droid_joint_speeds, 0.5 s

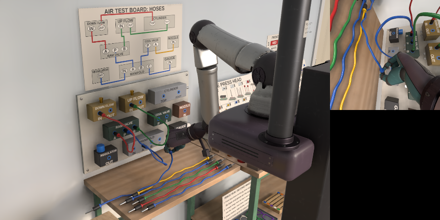R joints 14 80 -8 100 -44 -62 -43, 551 -75 938, 61 -23 -76, 45 89 9, 2, tips 17 36 124, 17 60 125, 7 45 62, -10 43 56, -22 42 51. Torso joints 966. Base. Camera -405 790 1604, 71 -61 -35, -66 -75 0

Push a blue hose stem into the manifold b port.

[-0.02, 0.03, -0.16, -0.37, -0.81, -0.15, 0.42, 1.00, 0.000, 0.000, 0.000, 0.000, 0.000, 0.000, 0.000, 0.000, 0.000, 0.000, 0.000, 0.000, 0.000, 0.000, 0.000, 0.000, 0.000, 0.000, 0.000]
